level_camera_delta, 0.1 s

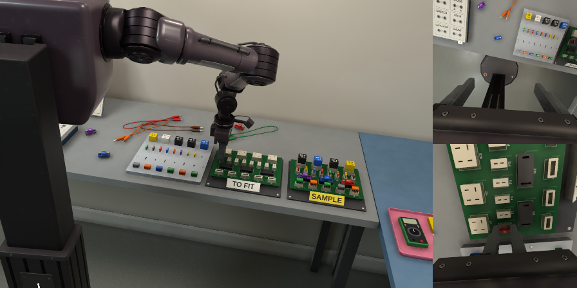R 68 796 1227, 1 100 0, -18 0 -98, 18. L -308 410 1142, 0 100 0, 100 0 -5, 110. Base. Camera 824, 3 52 85, 100 -6 0

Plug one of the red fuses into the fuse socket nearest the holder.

R499500500500500500511 L500500500 B500500500
